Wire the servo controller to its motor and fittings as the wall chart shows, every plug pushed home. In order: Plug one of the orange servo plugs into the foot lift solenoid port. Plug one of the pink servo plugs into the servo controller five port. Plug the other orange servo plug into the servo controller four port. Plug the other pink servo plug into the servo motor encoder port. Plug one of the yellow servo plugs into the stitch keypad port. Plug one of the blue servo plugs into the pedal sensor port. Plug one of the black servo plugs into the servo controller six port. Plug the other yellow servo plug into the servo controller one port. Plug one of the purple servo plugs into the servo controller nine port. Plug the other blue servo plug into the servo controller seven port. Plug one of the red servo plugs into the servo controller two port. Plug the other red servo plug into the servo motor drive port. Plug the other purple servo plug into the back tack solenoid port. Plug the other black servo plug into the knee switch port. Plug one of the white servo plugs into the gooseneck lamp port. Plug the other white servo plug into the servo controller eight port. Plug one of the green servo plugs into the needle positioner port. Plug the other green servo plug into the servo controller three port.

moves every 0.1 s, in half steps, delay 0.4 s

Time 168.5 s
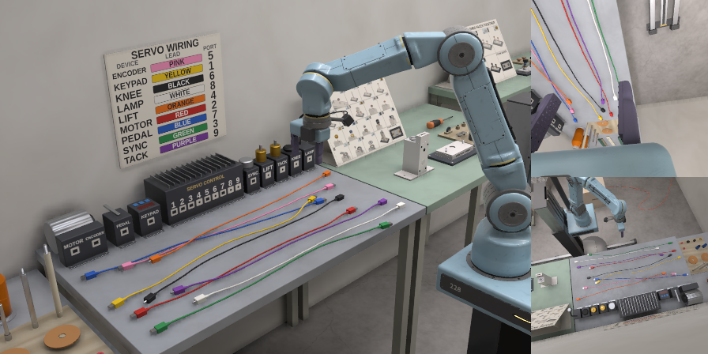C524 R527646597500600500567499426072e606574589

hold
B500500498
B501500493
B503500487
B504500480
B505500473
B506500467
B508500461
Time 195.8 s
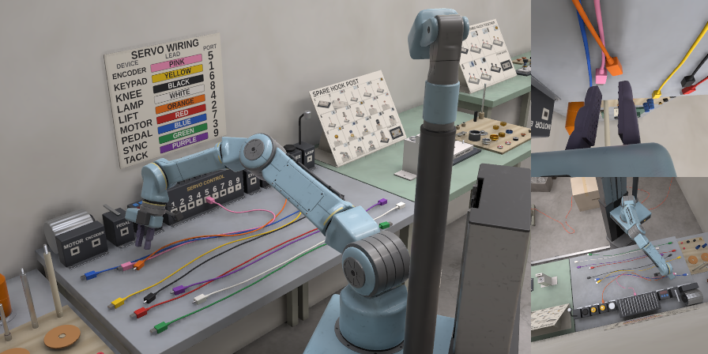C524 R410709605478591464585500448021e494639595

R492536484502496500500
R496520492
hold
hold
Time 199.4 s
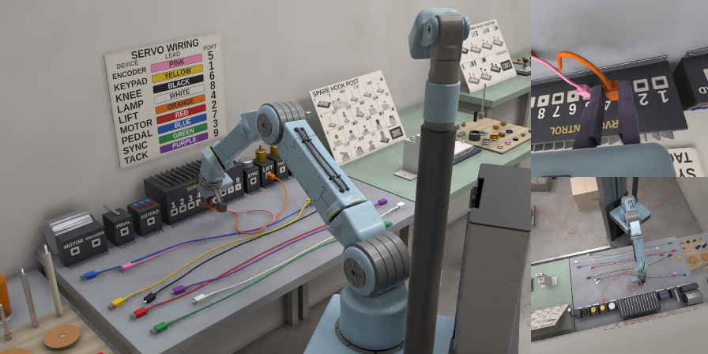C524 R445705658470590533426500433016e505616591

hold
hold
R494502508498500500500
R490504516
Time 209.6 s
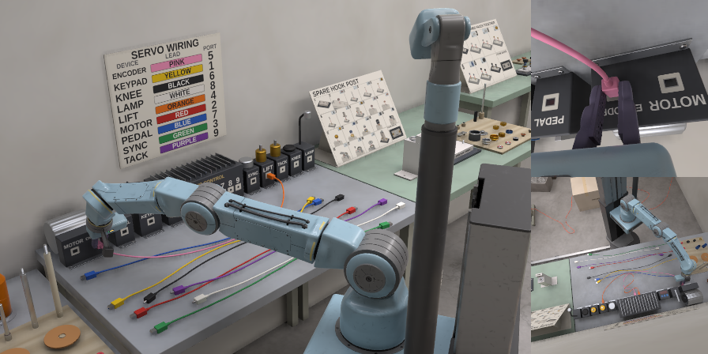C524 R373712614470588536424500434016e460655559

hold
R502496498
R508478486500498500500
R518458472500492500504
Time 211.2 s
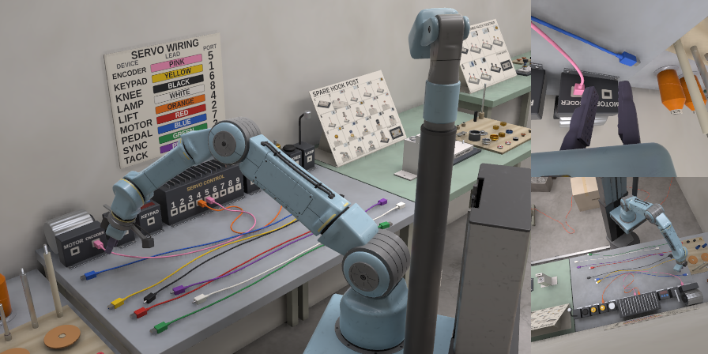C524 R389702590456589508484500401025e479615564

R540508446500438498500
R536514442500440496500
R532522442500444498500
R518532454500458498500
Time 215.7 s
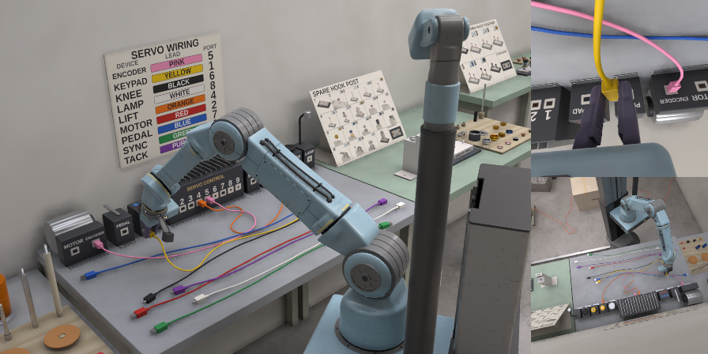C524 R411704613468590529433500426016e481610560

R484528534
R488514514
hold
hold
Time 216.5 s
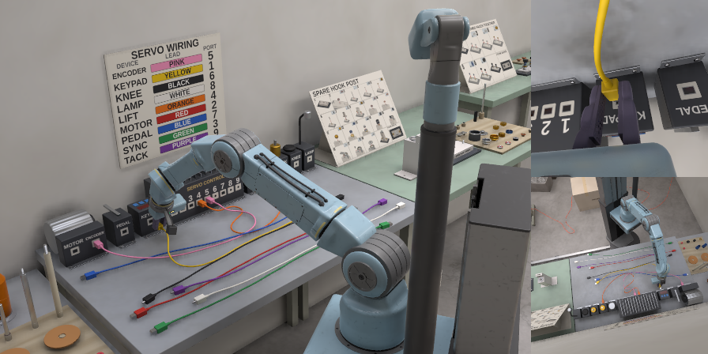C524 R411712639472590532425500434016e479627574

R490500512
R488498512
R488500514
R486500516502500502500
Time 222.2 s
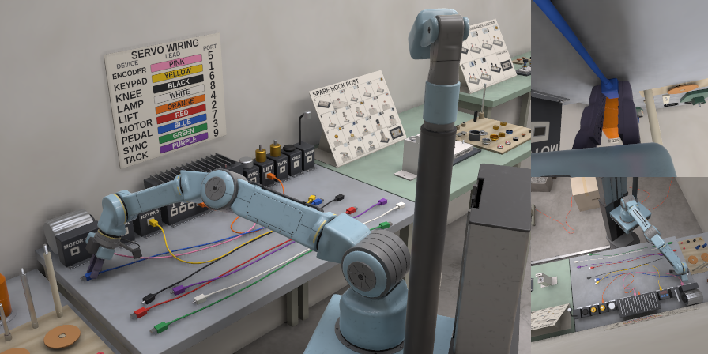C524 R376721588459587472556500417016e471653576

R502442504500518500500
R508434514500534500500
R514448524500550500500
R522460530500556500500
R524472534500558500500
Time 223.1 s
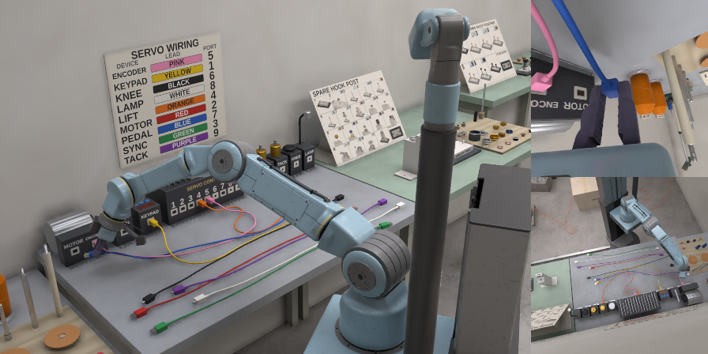C524 R380706593451587491518500402016e476633575

R526500542500558500500
R528500544500558500500
R532504548500558500500
R534508552500554500500
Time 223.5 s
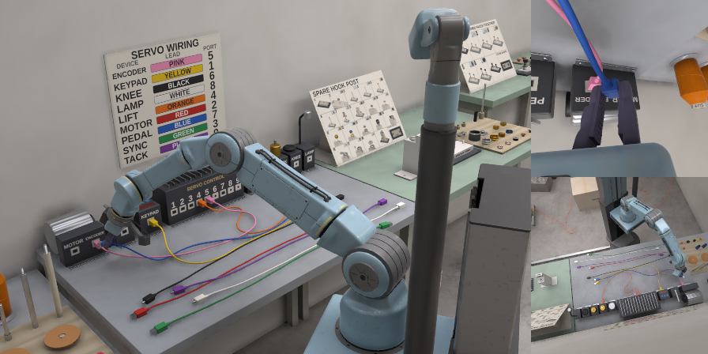C524 R385704602452587513474500403016e476623567

R532522558500540498500
R524534558500522498500
R504536546
R490526530
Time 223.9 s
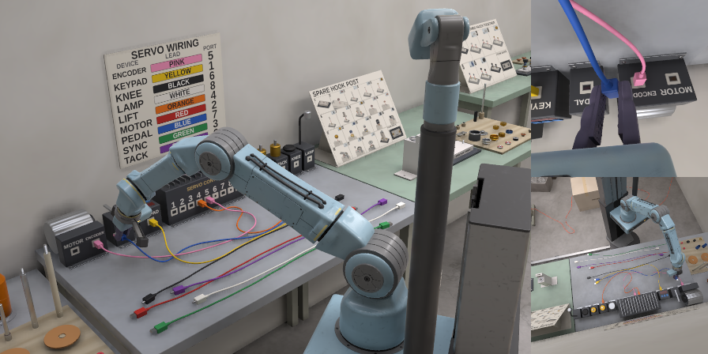C524 R392704612462587532436500423016e472621557

R488514514
hold
R500500500
hold
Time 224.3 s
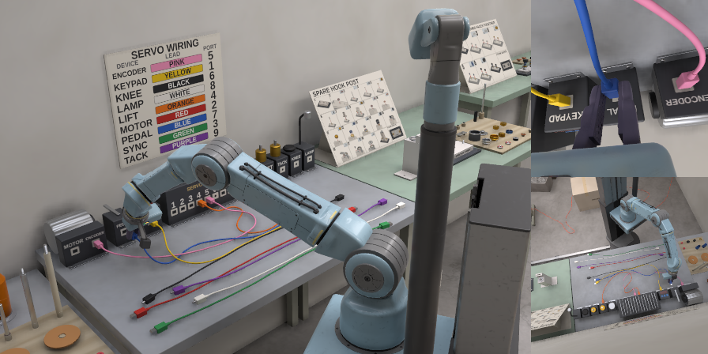C524 R395711623468587537425500434016e469627559

hold
R494500508500502500500
R488500514
R488500516
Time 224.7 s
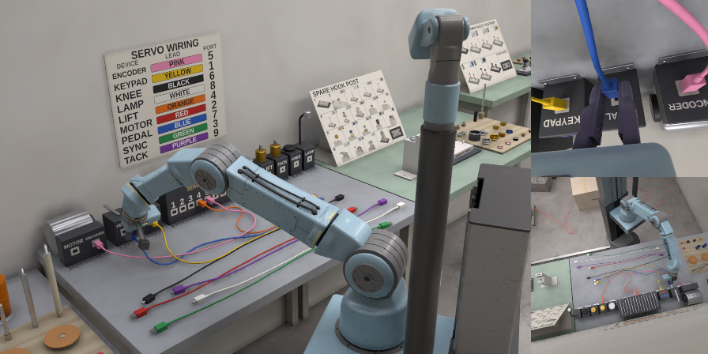C524 R394712624467587537425500433016e468631561

R490500514
R488500512
R488500512
R486500514502500502500
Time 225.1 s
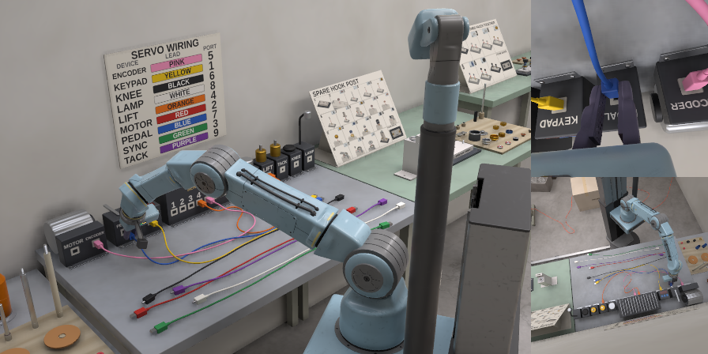C524 R393712626468587537425500434016e468633561

R484500516504500504500
R484500518
R484500518504498504500
hold
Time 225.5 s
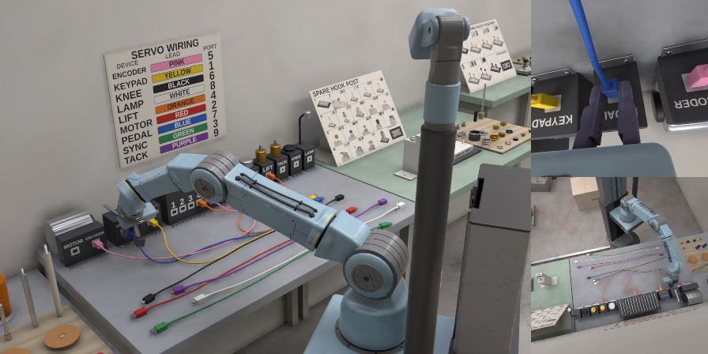C524 R391712629468587537425500434016e467637563

hold
R492500508502498502500
R500500500500500500500
R500500498
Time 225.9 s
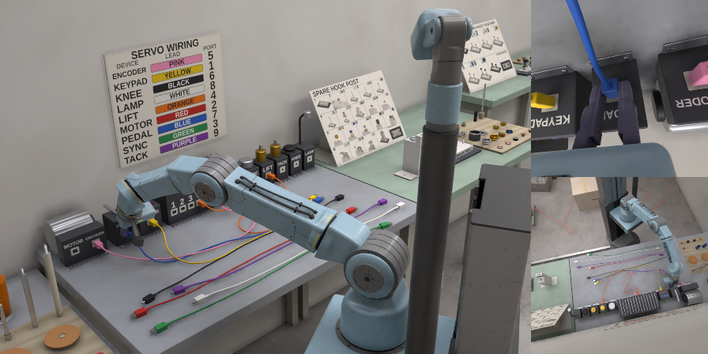C524 R390712629468587538424500435016e467640564

R502500498500500500510
R502500498500500500505
hold
hold
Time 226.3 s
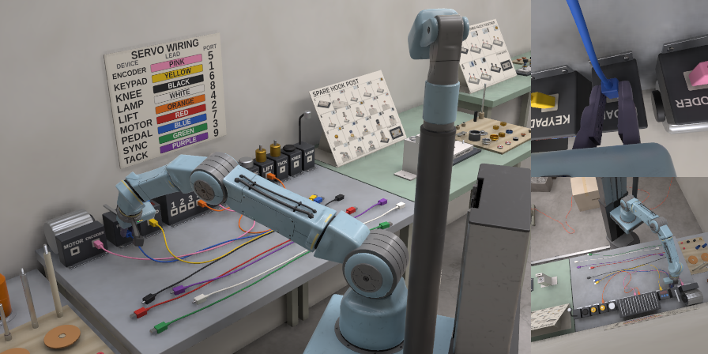C524 R390712629468587537424500435016e467638564

R502496498
R510478486
R518460470500494500504
R530454450500474500500
R542468436498454498500
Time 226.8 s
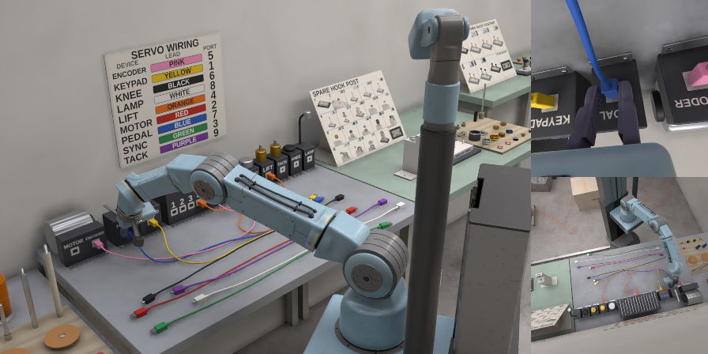C524 R390712629468587537425500434021e467638564

R546478432498444496500
R542488430498440496500
R536496434498442498500
R536500438500440498500
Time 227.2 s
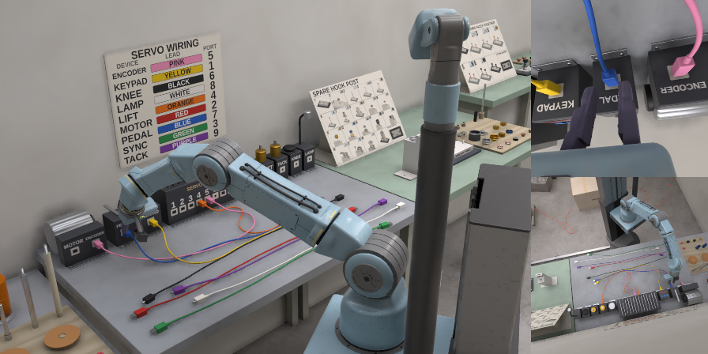C524 R394705623465587535431500428025e471626561

R538500440500440498500
R536500444498440496500
R534502446498440496500
R534502448500440496500
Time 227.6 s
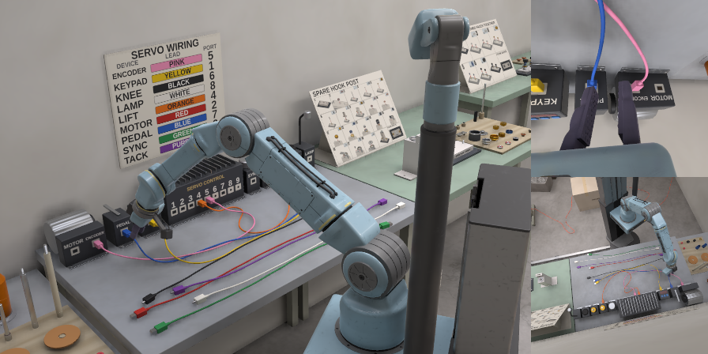C524 R403702608456588516467500406025e485611568

R536502446500440498500
R536502444500440498500
R536504444500442496500
R536506438500442496500
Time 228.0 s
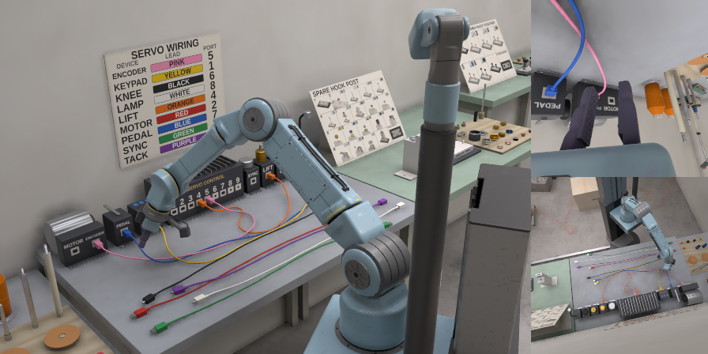C524 R410702596454589498506501400025e497608578

R536512434500442498500e512516522
R532520436500446498500e502520518
R518530450500458498500
R504536464500472498500
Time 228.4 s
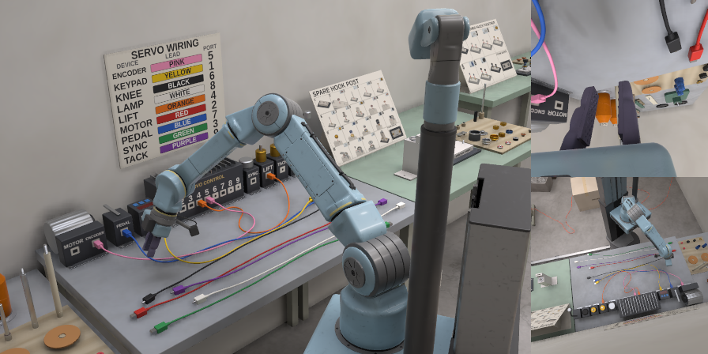C524 R417702584461590479549501413025e503609584

R498526482500488498500
hold
hold
hold
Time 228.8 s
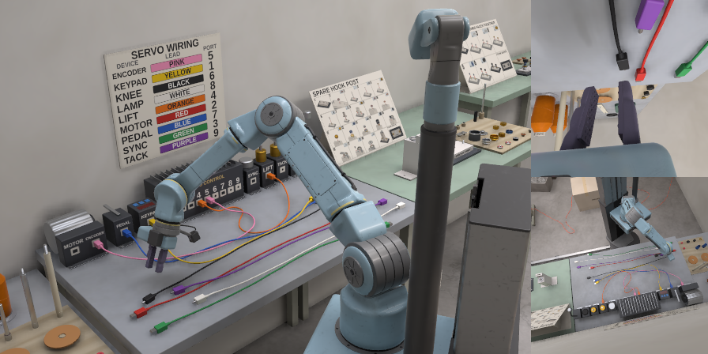C524 R424705570474591466580500440025e504613588

hold
hold
R494528482500510500500
R488552468500518502500
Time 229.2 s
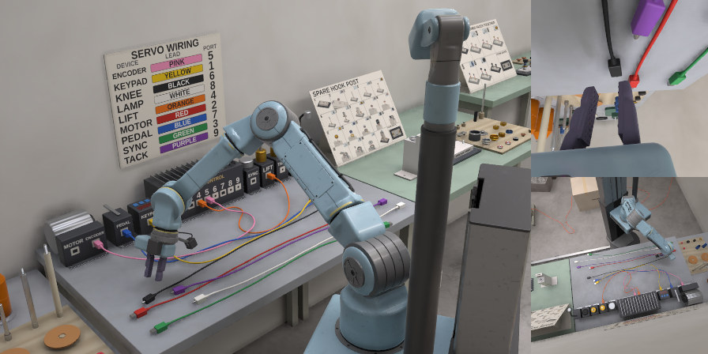C524 R424710567478591464585500448025e502616588

R488554468500514500500
R492538482500508500500
R494522490
hold
hold
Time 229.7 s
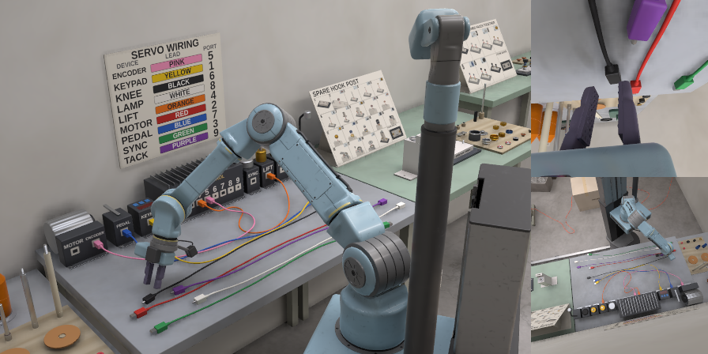C524 R423715563475591466581500442025e498617587

R500500502500500500475
hold
hold
hold
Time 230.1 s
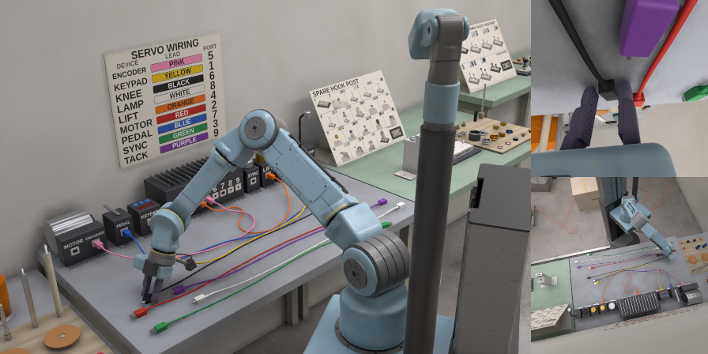C524 R422721560474591466579500439025e495620586

hold
hold
hold
hold
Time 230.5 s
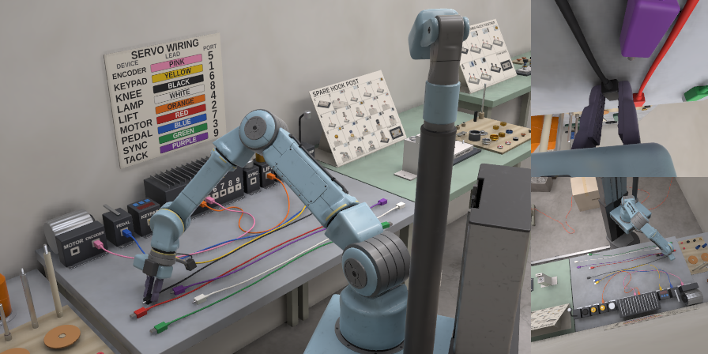C524 R422721561474591466579500439016e495620586

R500470500500504500500
R502440508500510500500
R512426534502524500500
R522432564500540500500
R530456586500552500500
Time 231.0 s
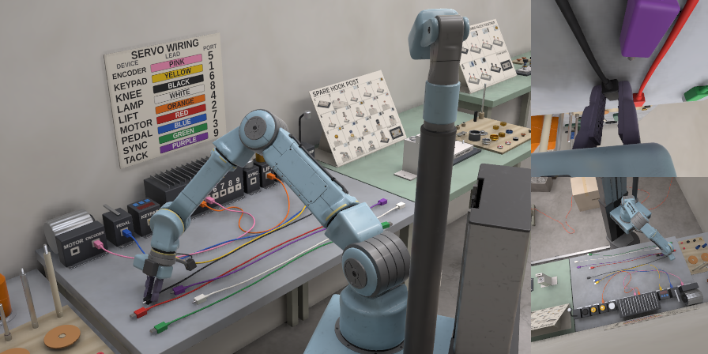C524 R422721561474591466579500439016e495620586

R532480596500556500500
R530494596500556500500
R530498594500556500500
R528500594500558500500
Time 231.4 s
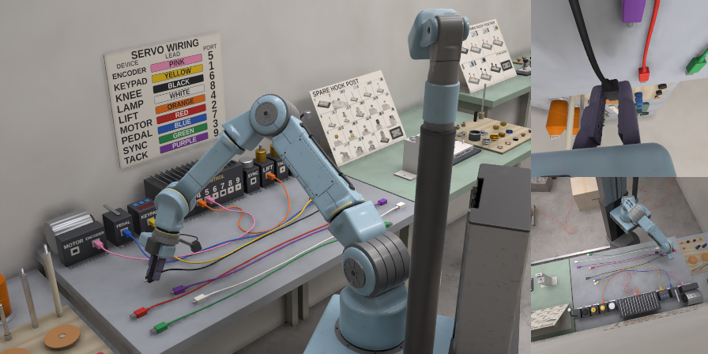C524 R423708566470591471570500429016e503608583

R526500588500558500500
R526500588500558500500
R528500588500556500500
R528498592502556500500
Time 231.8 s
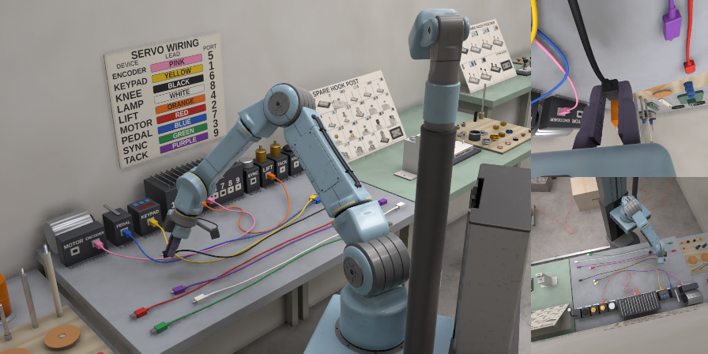C524 R431704589460591488529500404016e511602583

R528498594502556500500
R528500598500556500500
R533502604500558500500
R535500608500554498500
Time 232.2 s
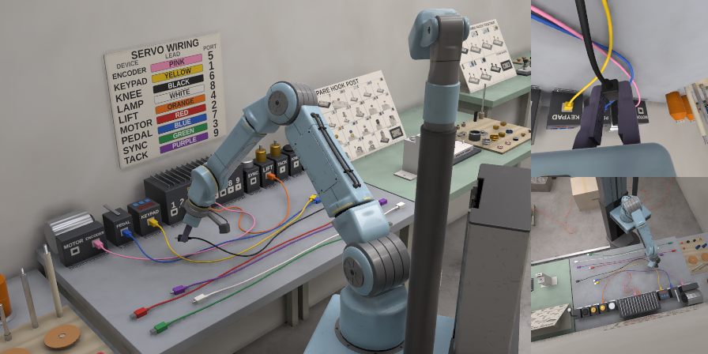C524 R437704609458591505486499401016e511600580

R537498610500546498500
R539500612500532500500
R541500614500518500500
R541502614
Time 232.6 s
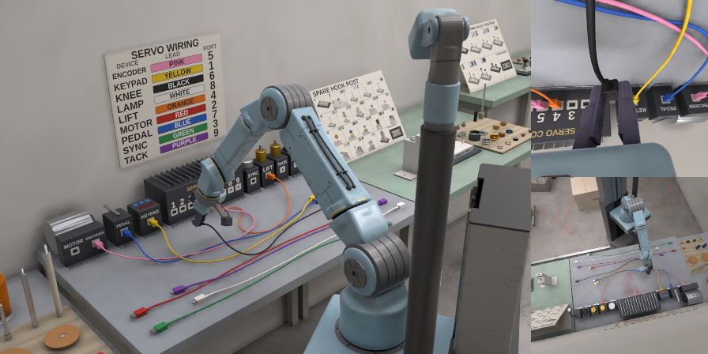C524 R444704630465591523445500416016e506602579

R537508610
R526522592
R514536574
R496534548
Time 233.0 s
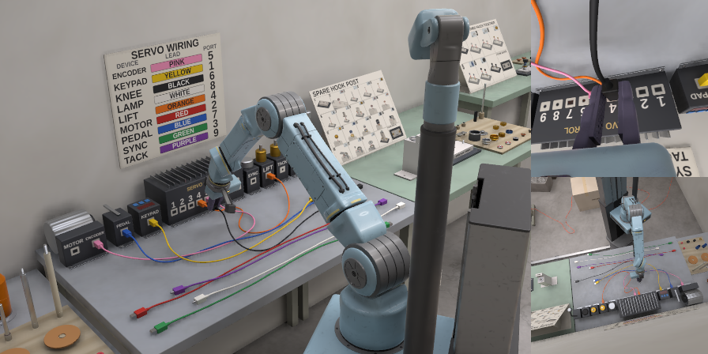C524 R453704655472591531426500433016e505609585

R484524530
R486512514
R496506504
hold
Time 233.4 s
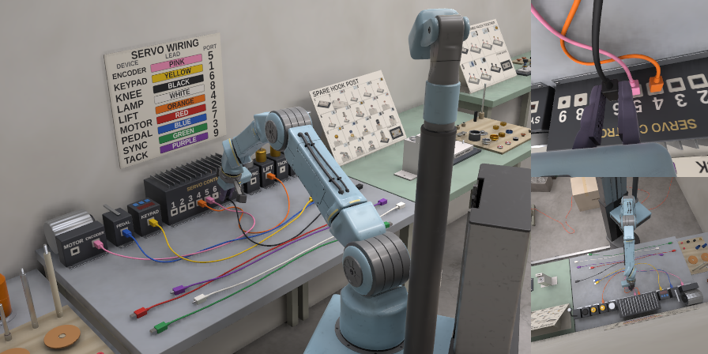C524 R459707674472591530425500433016e510623598

hold
R494502506500502500500
R488502514
R486502514
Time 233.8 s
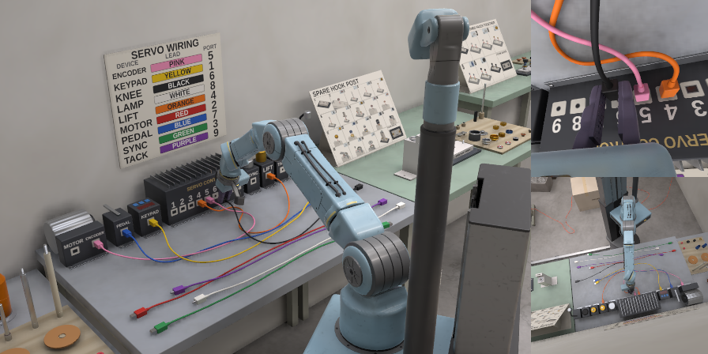C524 R456712680472591531426500433016e508630600

R488500512
R490500512
R488500512
R486498514
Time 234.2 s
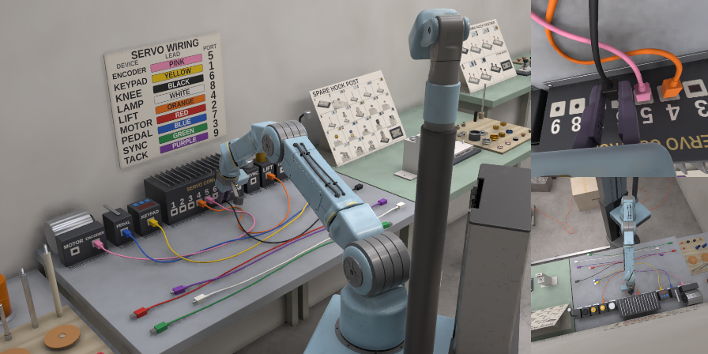C524 R455712681473591531425500434016e507632601

R484498518504500502500
R482498520506498504500
R484498518506498506500
R482498520506500506500
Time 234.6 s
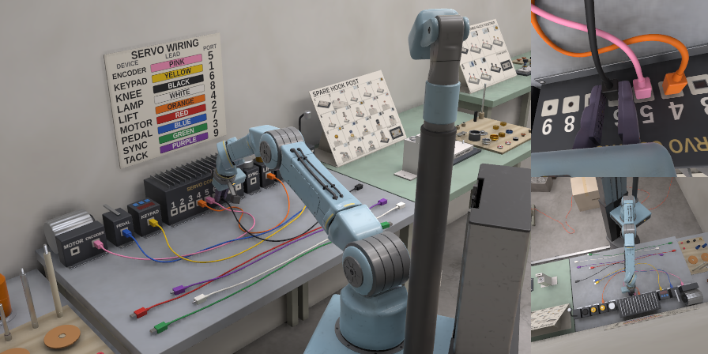C524 R453712683473591531425500434016e505637602

hold
hold
R492500508504500504500
R500500500502500500500
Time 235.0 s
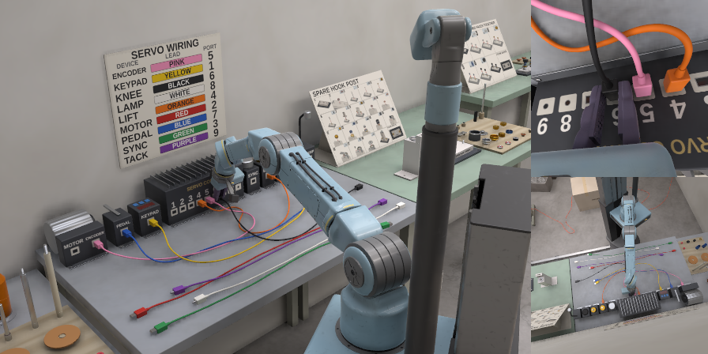C524 R452712685473591530425500434016e504640603

R500500498500500500500
R500500498500500500510
R500500498500500500505
hold
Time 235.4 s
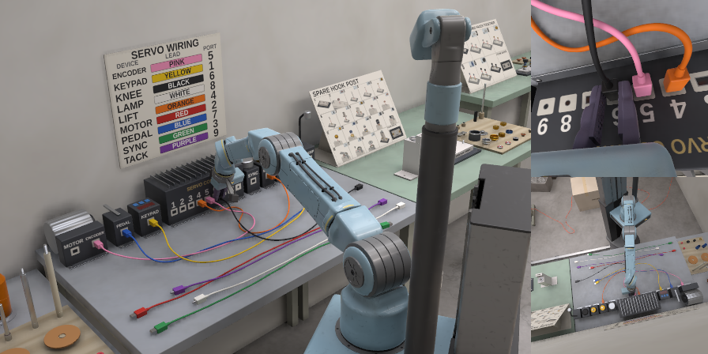C524 R452712685473592530425499434016e504640602

R502500500
R504496498
R512476492500502500500
R526454486500506500500
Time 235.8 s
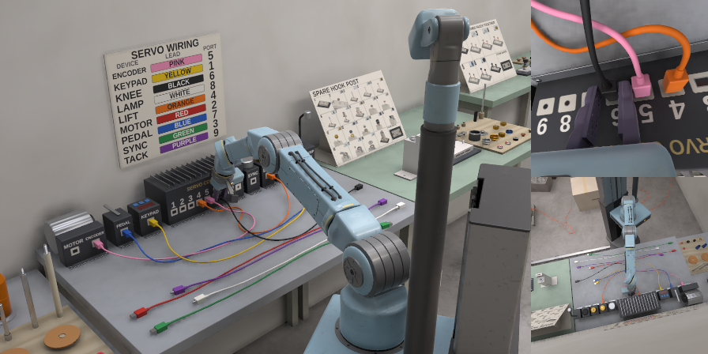C524 R452712684473592530425500434021e504639602

R562450494500522502500
R596462504500540502500
R612480513500552500500
R610492519500558500500
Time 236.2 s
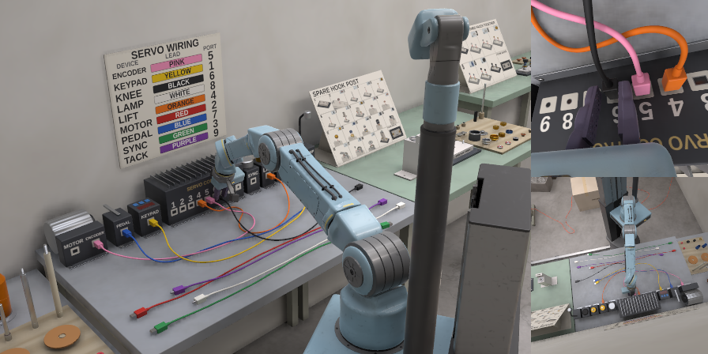C524 R453711683474592530424500435021e505636601

R604500521500560500500
R604500521500562500500
R602500521502560498500
R604502521500560498500
